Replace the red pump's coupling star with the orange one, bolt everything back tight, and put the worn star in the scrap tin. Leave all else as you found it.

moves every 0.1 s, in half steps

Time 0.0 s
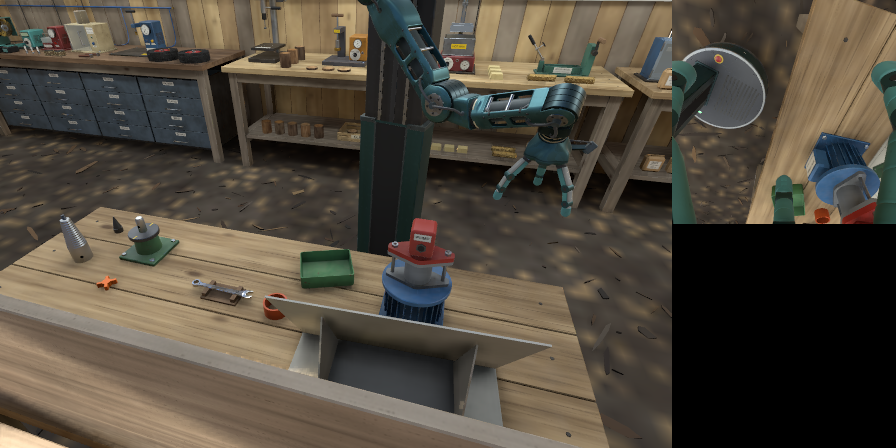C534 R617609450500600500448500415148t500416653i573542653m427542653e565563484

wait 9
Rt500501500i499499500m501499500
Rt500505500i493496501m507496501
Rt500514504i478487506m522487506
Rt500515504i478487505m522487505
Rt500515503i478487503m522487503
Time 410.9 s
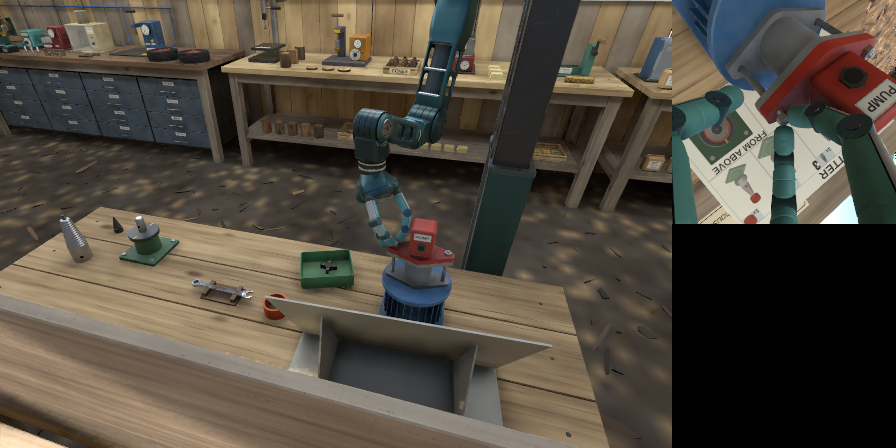C534 R530617419530572437532431435031t500454653i511506651m489507653e558580493

R500490500501504497500i502501502m499500500
hold
Ri504502502
hold
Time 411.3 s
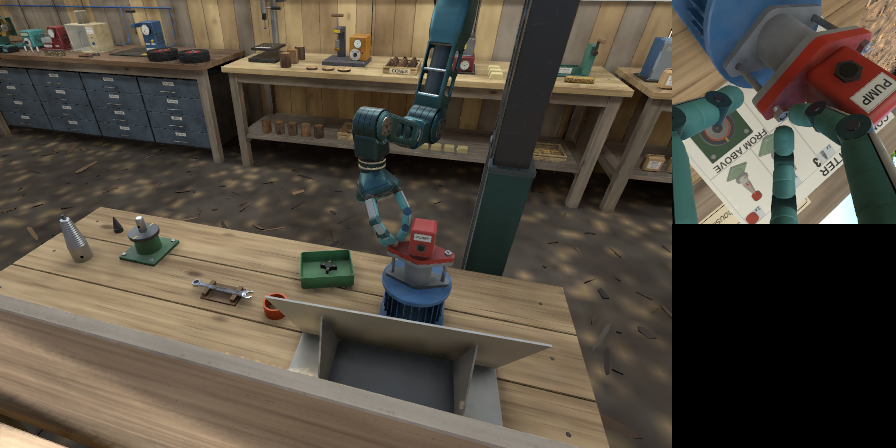C534 R530616418529572437530431435032t500454653i512507653m489507652e558580493

R500500500500492500500
R495500496500454500500
R488500493500410500500
R485500488500388500500
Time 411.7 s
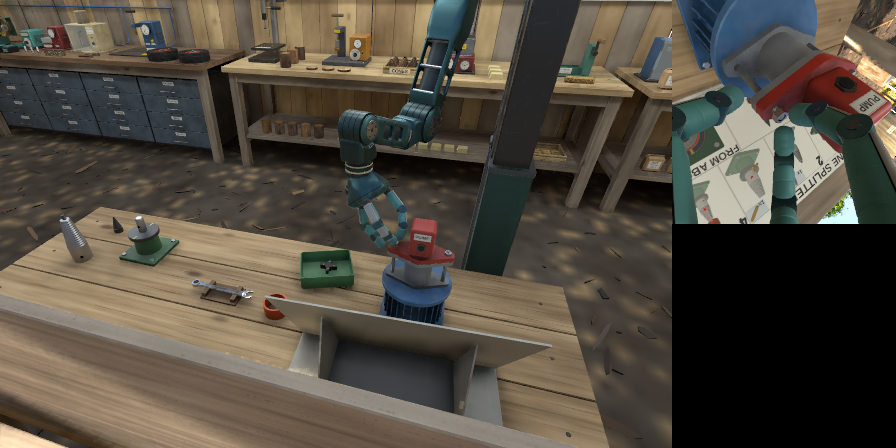C534 R529616418549572450550430448033t500454653i512507653m488507652e551577487

R487500484500386500500
R494500484499386503500
R503500486499384503500
R507502486500384500500
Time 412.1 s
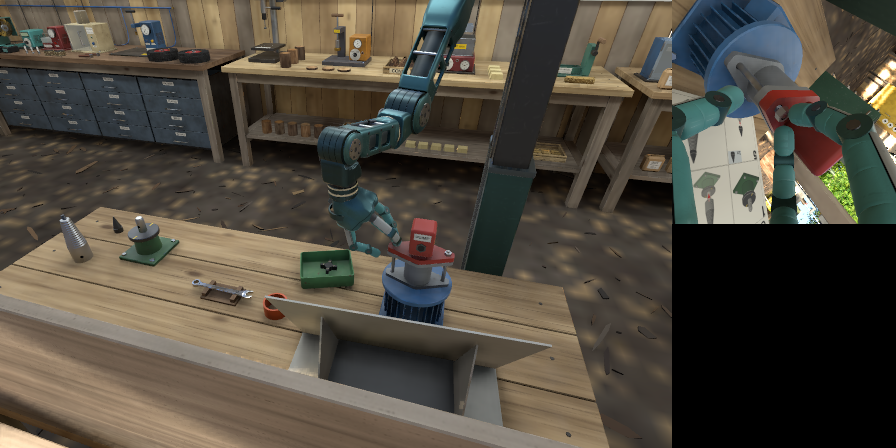C534 R528616416569572512571430512033t500454653i512507653m488507652e540564468

R507506488500394500500
R503510493499434503500
R500514500499482503500
R498510508500528500500
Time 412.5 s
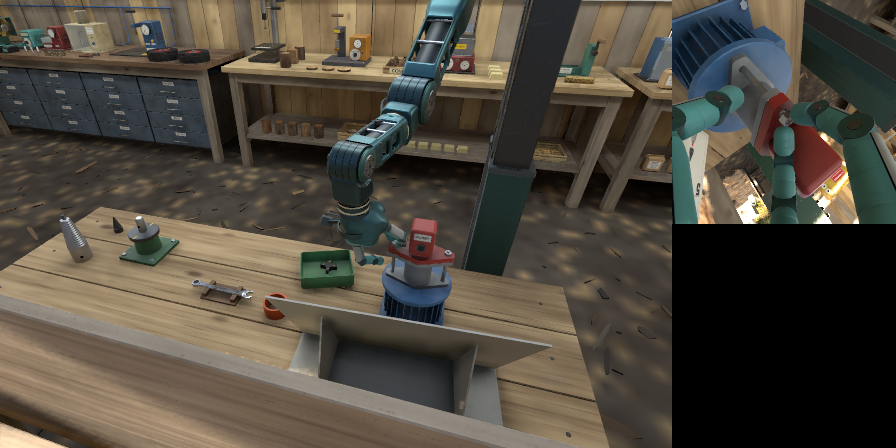C534 R529618415559572536562431536034t500454653i514508653m488507653e539554457

R497506514500562500500
R498504516500576500500i497498499
R500502514500578500500i496498498m502499499
R502502513500580500500i495497498m503498499
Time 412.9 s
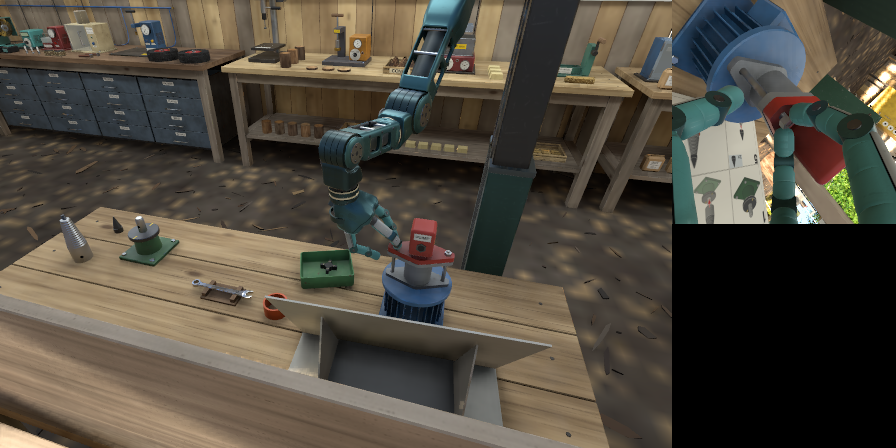C534 R528618417569572500572431500034t500454653i512507653m486508653e540564468

R502502513499580498500i495497497m505497498
R503502512501578497500m506496498
R505502511502578499500
R507502510502580499500
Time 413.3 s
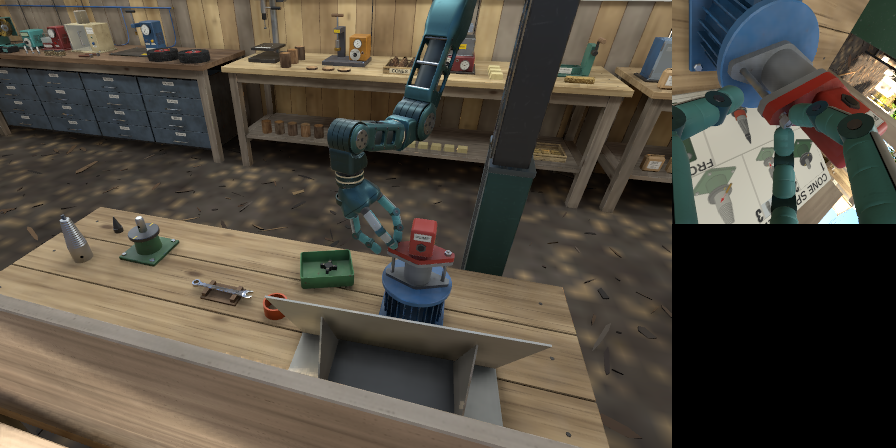C534 R529618418561572467563431465033t500454653i512507652m487508653e547573481

R508502509500578500500
R508502509499578498500
R510500508501574497500
R506492506501548497500
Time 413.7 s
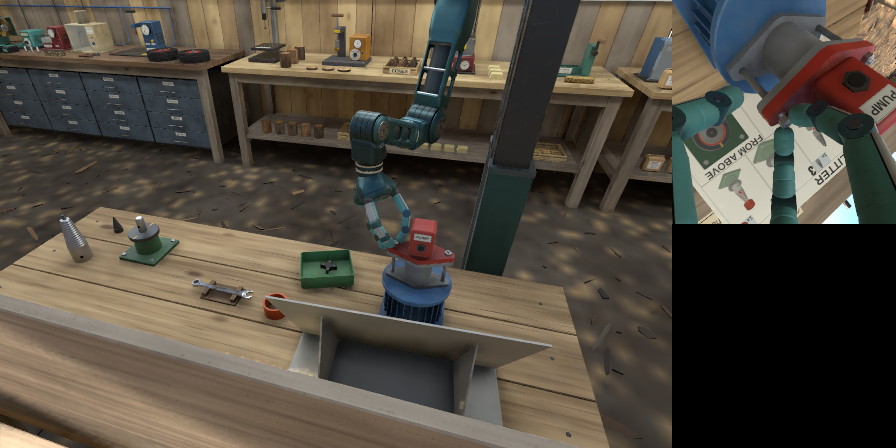C534 R530618419531572438532431436033t500454653i511507652m487507653e557580492

R501486502502510499500
R494490494502456499500i502501502m500500499
R488496489500410500500m497502500
R485500488500390500500
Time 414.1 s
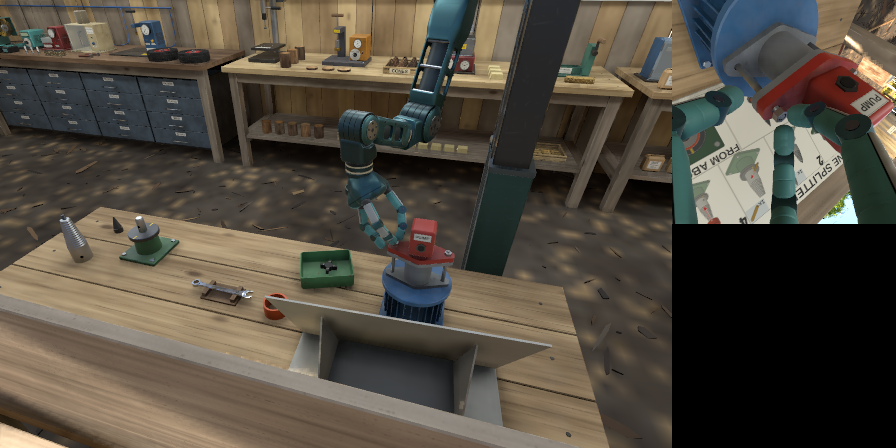C534 R529616418553572455555430454032t500454653i511507653m489506652e552577487

R488500486500384500500
R496500486500384500500
R502500484500386500500
R506502487499386503500
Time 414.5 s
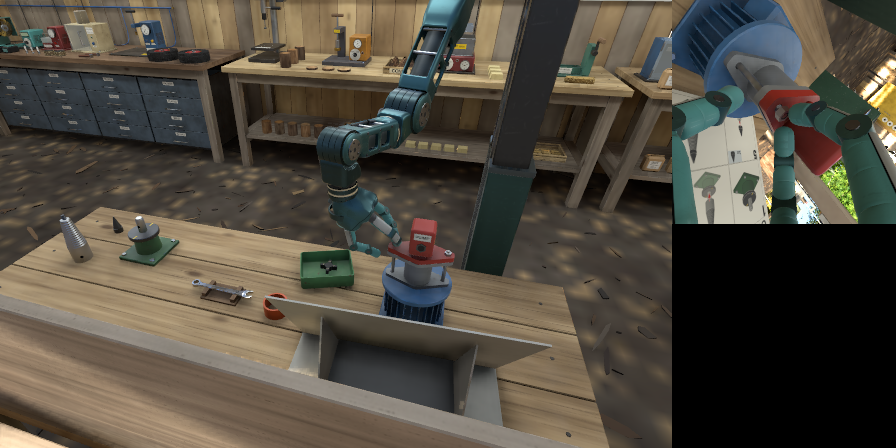C534 R528616416570571504571430504033t500454653i512507653m488507652e540563468

R507506488499394503500
R506510494500432500500
R500512500500480500500
R496510508498528501500
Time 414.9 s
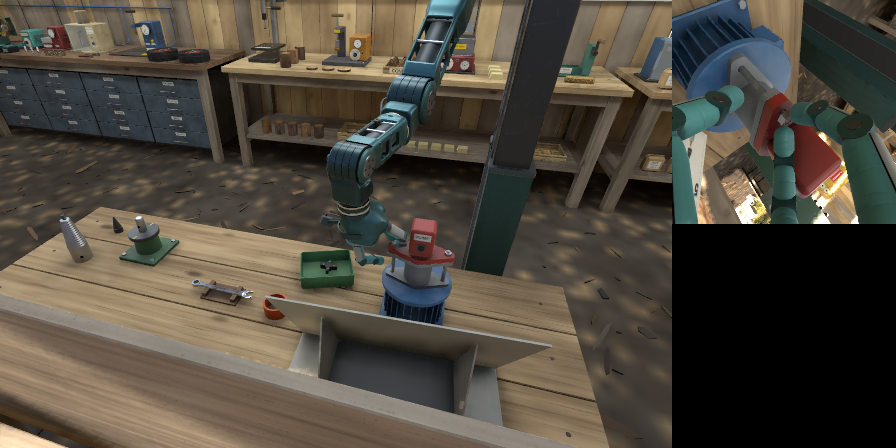C534 R529618415560572536562430537034t500454653i514508654m487507652e539554456

R496506512498562501500i499499499
R497502514500576500500i497498498m501499501
R500502514502580499500i497498497m503498501
R502502513502580499500i496498497m504497500
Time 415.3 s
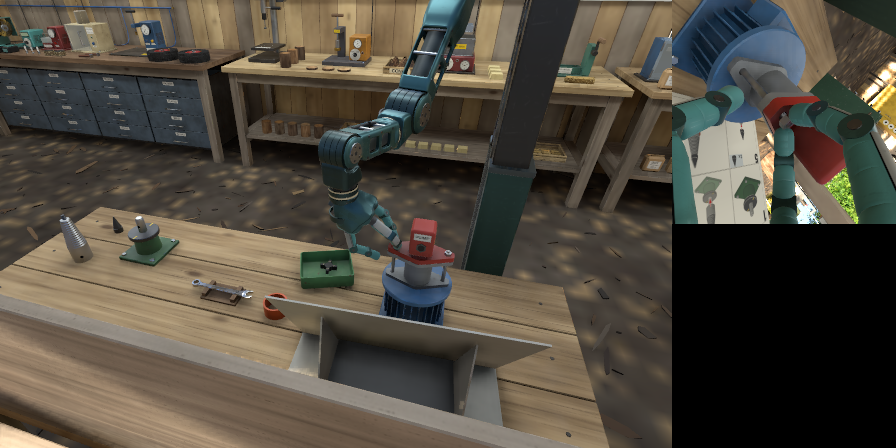C534 R528618417569572499572431499034t500454653i512507652m486508654e540564468

R503502512500578500500m506497499
R503500512500576500500i497498499m507496496
R505500511502576499500i497498500m506497496
R507502510501578497500
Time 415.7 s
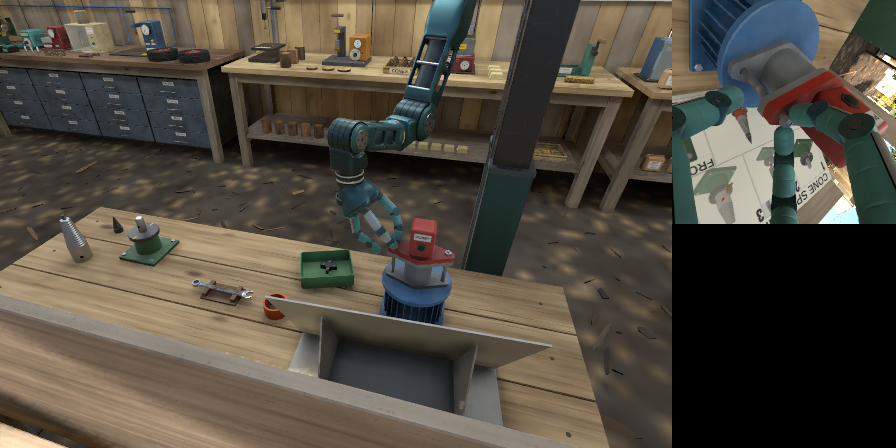C534 R529618418560572466563431465033t500454653i512507652m487507654e547573481

R507502510499578498500
R508502509500578500500
R510500508502570499500
R508492504502544499500
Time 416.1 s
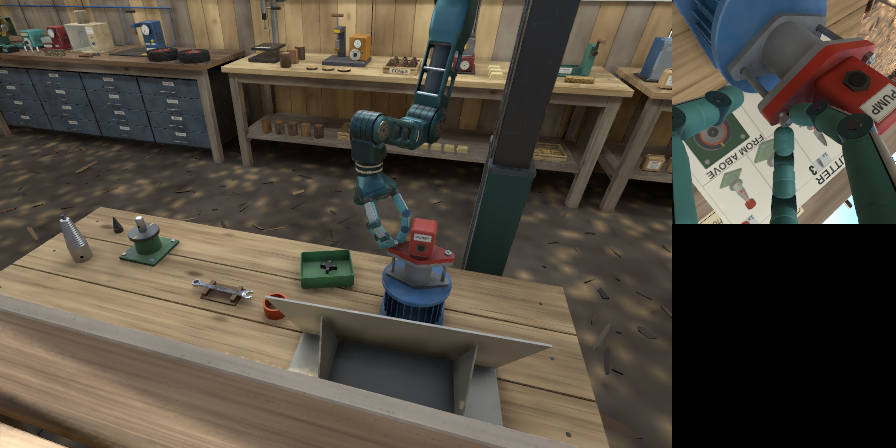C534 R530618419531572438532431436033t500454653i512507653m488507653e557580492

R503486501
R500490500i501501500m499500500
R499496498499500498500
hold
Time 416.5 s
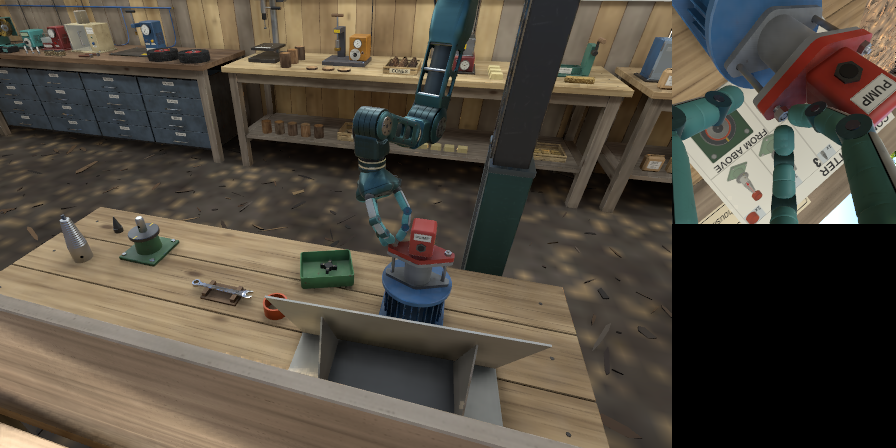C534 R530616419529572437530431435031t500454653i511506652m489506652e558580493

hold
R495500496500452500500
R489500491500406500500
R484500487500386500500
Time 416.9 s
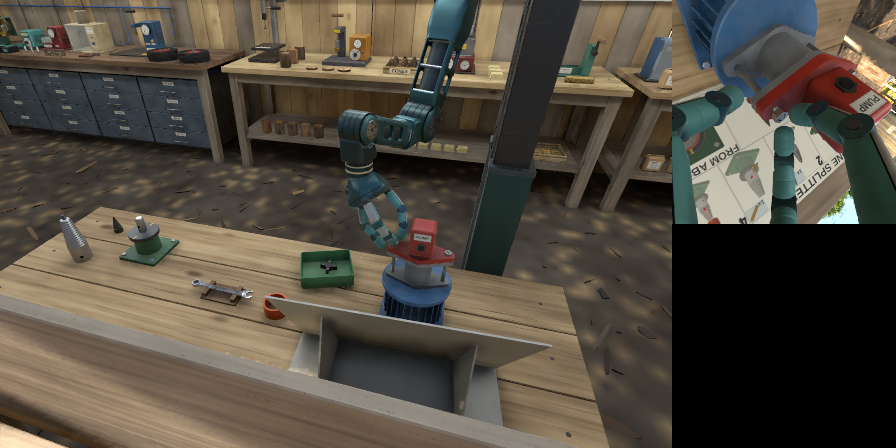C534 R529616418554572455555430454033t500454653i512507652m488507652e551577487

R487500484500384500500
R494500484501384502500
R503500486499386503500
R507502486498386501500
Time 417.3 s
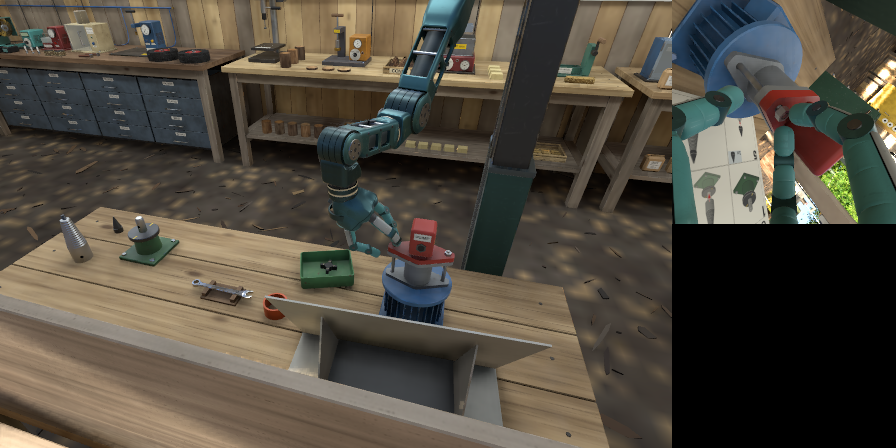C534 R528616416569572512571430512033t500454653i512507652m488507652e540563468

R507504488498394501500
R504510495501434502500
R500514500501482502500
R497510507498528501500
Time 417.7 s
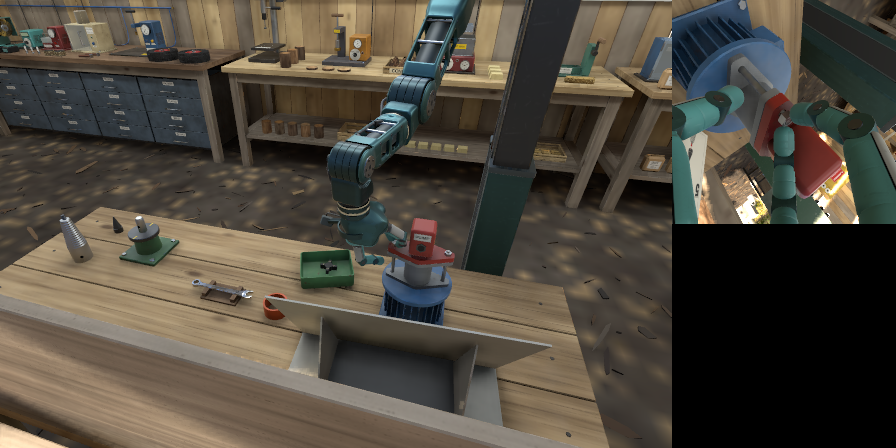C534 R529618415560572536562430536034t500454653i513508653m487507653e539554456

R496506512498562501500i499499500
R498504516500576500500i497498499
R500502514500578500500i496497499m502499500
R500502514500578500500i495497499m504498499
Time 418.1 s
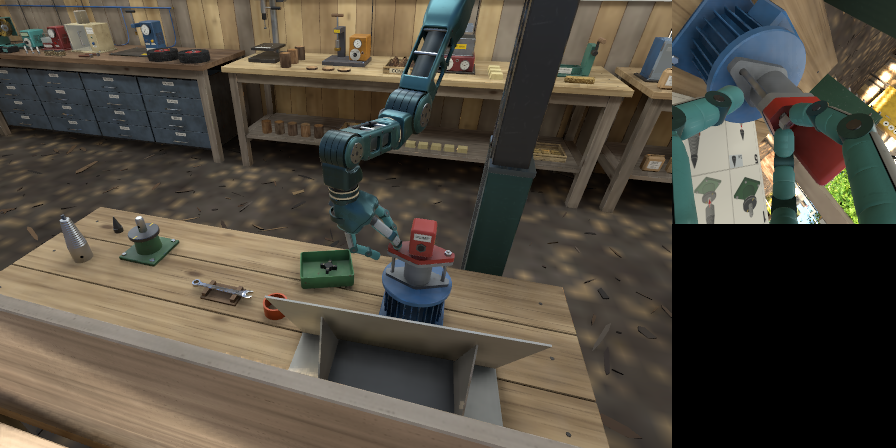C534 R528618417569572505572431505035t500454653i512507653m486508653e541564468

R502502513501578497500i495497498m506497498
R503500512501578497500m508496497
R505500511502578499500
R507502510500580500500
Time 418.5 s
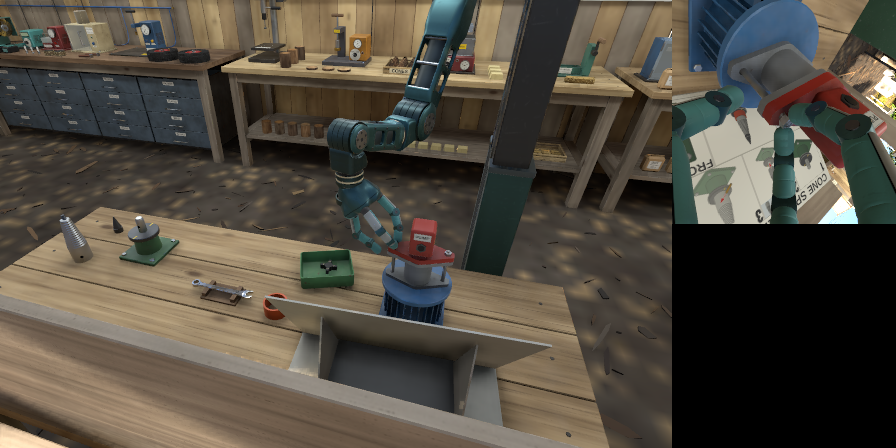C534 R529618418561572467563431465033t500454653i512507653m487508654e547573481

R508502509500578500500
R508502509501578497500
R510500508501574497500
R506492506500546500500
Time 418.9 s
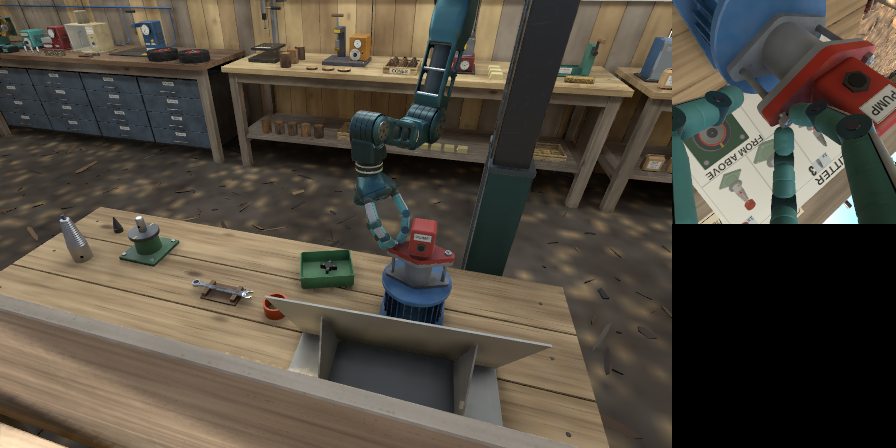C534 R530618419534572439535430437033t500454653i512507653m487507654e557580492

R501484502500510500500
R494490494502456499500i502501500m500500499
R488496489502410499500m496502500
R487500487502390499500m496503501
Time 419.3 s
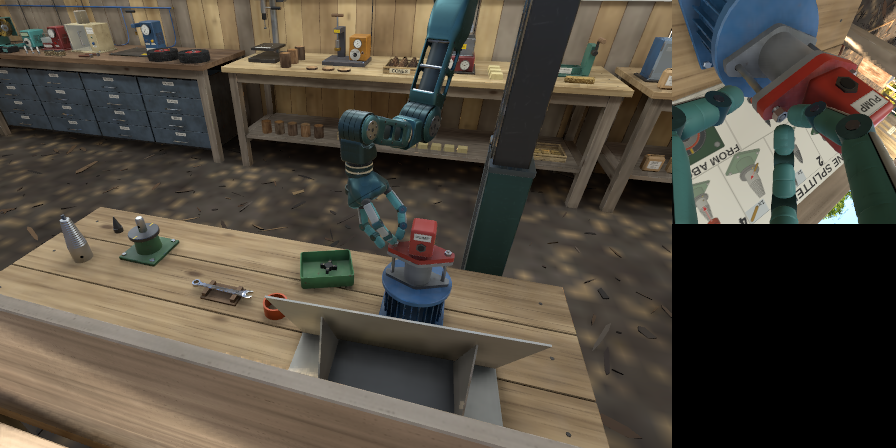C534 R529616418548572450550431448030t500454653i511506652m490506652e552577487

R490500485500386500500i501501501
R494500484500384500500
R500500486500384500500
R506502487498386501500
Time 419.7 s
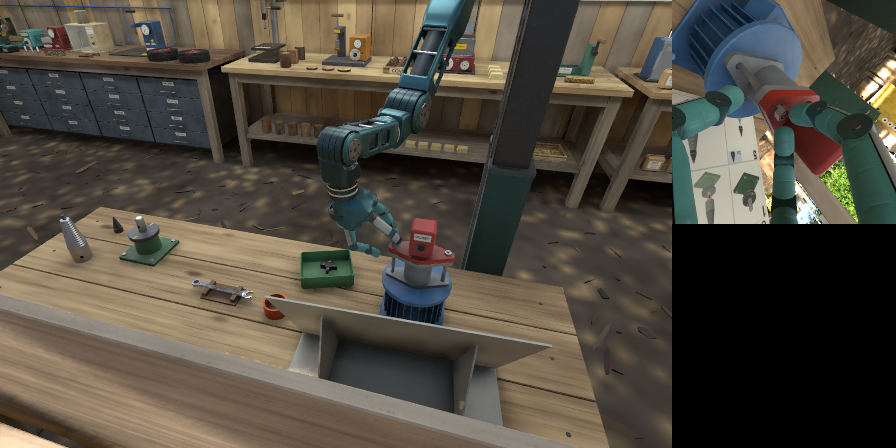C534 R528616416569571512570430512033t500454653i512507653m488507652e540563468

R507506488498394501500
R504512495501432502500
R501514502501482502500
R497510507498528501500
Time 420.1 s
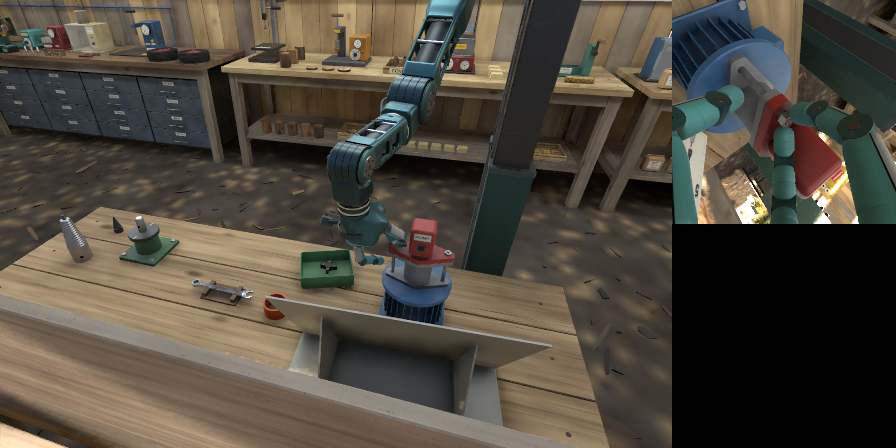C534 R529618415560572536562430536034t500454653i513508653m487507652e539554456

R496504512498562501500i499499499
R498502516500576500500i497498498m501499500
R500502514500578500500i496498497m503498500
R501502512500580500500i496498497m504497499
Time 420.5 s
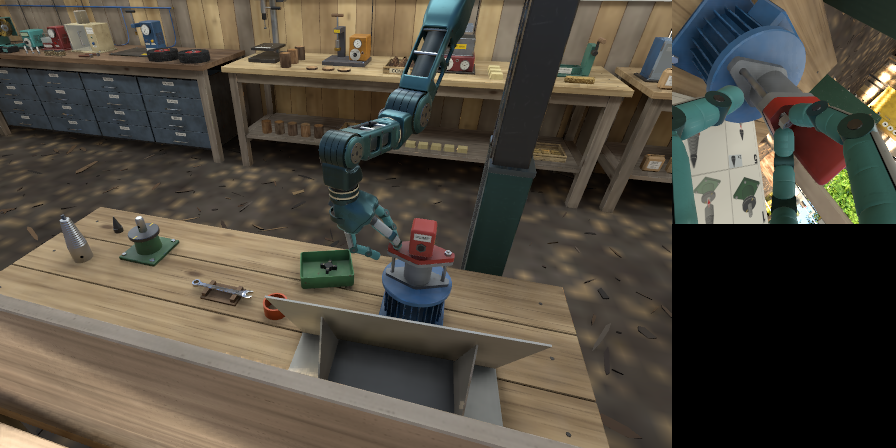C534 R528618417569573500573431500034t500454653i512507652m486508654e540564468

R502502513502580499500m506497498
R503502512501578497500i497498499m507496497
R505502511499578498500
R506502513500578500500
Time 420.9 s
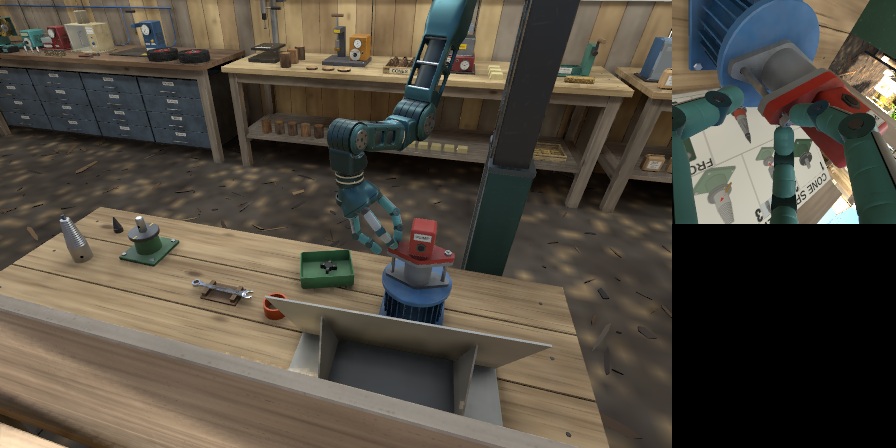C534 R529618418558572462561431462033t500454653i513507652m488507653e547573481

R508502512502578499500
R511502509501578497500i499500501m500500499
R510500508501574497500m499501499
R506492506502548499500i498499501m498501499
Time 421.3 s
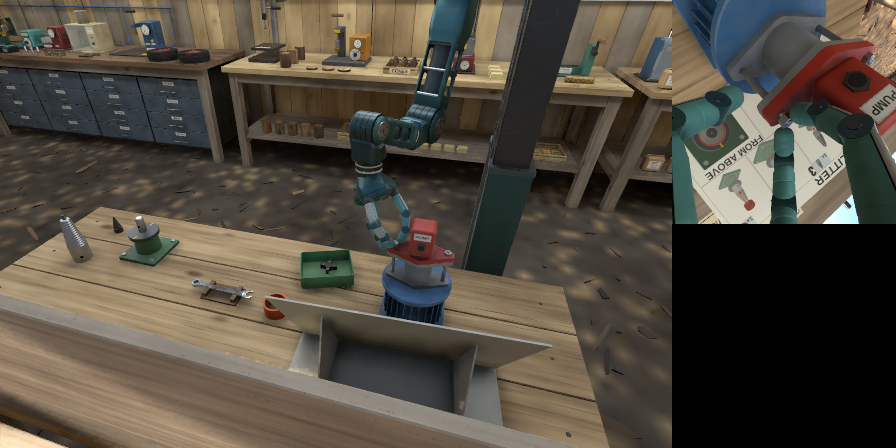C534 R530618419531572438532431436035t500454653i513507653m486508653e557580492

R502486503m500500498
R500488500m501499499
R499496498499500498500i500500499m501499500
hold
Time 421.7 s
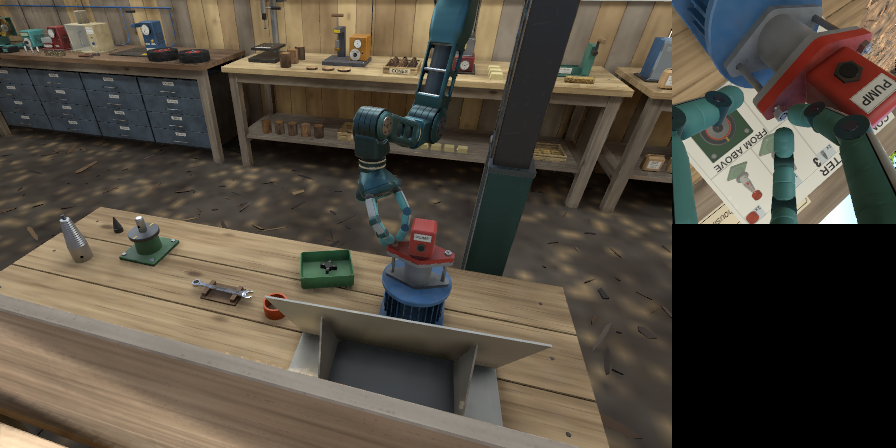C534 R530616419529572437530431435033t500454653i511506653m487507652e558580493

R501500502
hold
hold
R494500494500452500500
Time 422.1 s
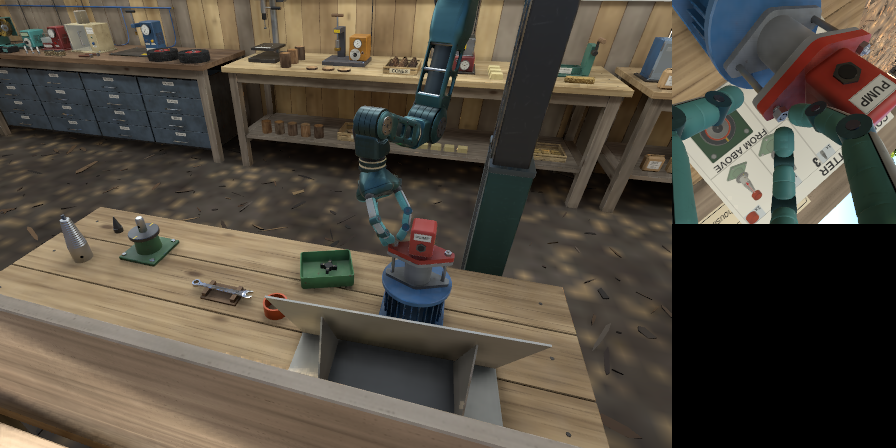C534 R530616419532572438532430436033t500454653i512507652m488507652e558580493

R488500489500404500500
R484500487500386500500
R488500486500386500500
R494500484501386502500
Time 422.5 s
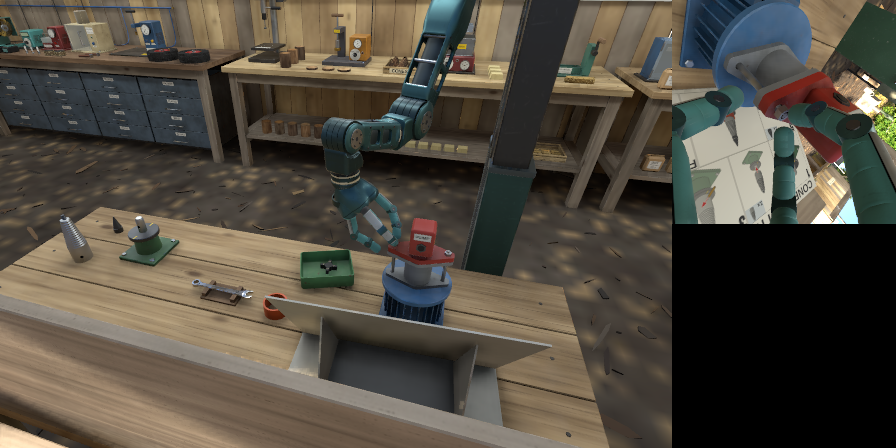C534 R528616417568571482569430481033t500454653i512507652m488507652e544571478

R502500484499384503500
R506502487498386501500
R507506488500394500500
R503512493501434502500
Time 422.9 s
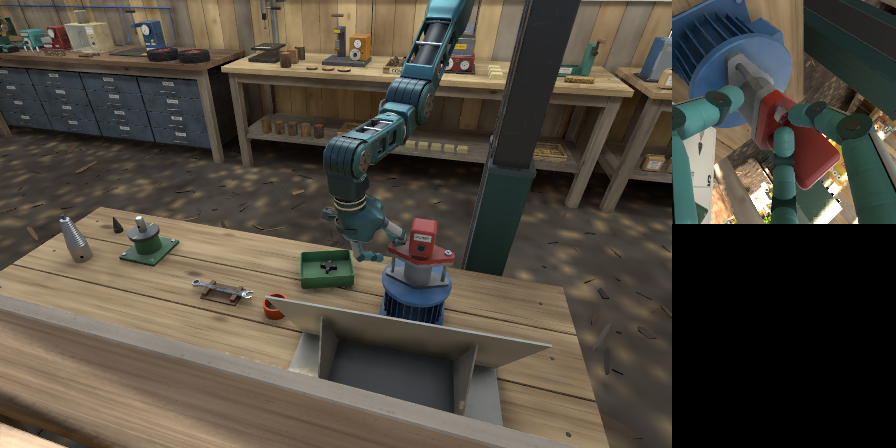C534 R529616415563571531564430532033t500454653i512507652m488507652e539556458

R500514500499480503500
R498510508498528501500i501500500
R497506514498562501500
R498504516500576500500m501500501
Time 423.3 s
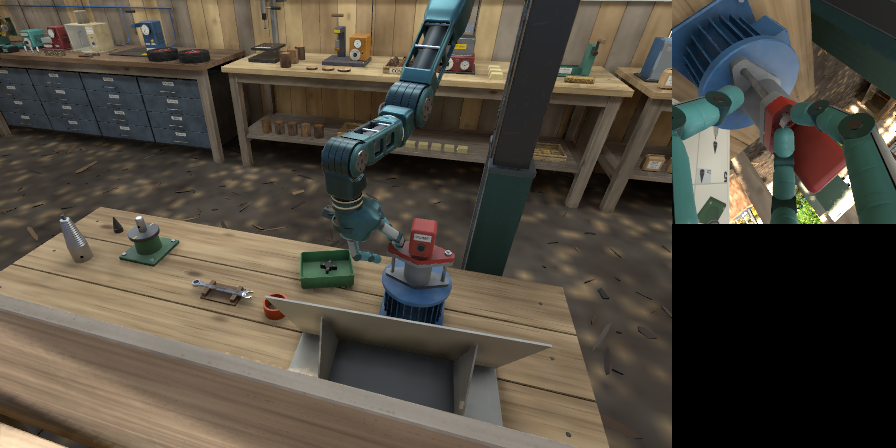C534 R528618416565572524568431525035t500454653i513508653m487508652e539558461

R500502514502580499500i497499499m502499501
R502502513502580499500i497498499m504498500
R502502513500578500500i496498499m505497499
R503500512499578498500i496498499m507496497
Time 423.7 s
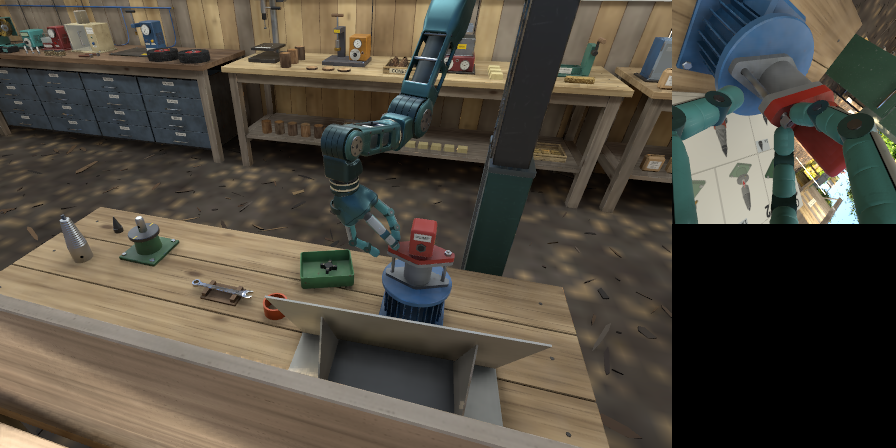C534 R528618417566573480570431480034t500454653i513507653m487508654e543569475

R506502513501578497500i495497498m506497496
R508502512501578497500m504498497
R509502511502578499500i494497497m502499498
R508502509502578499500i494496497m502499498
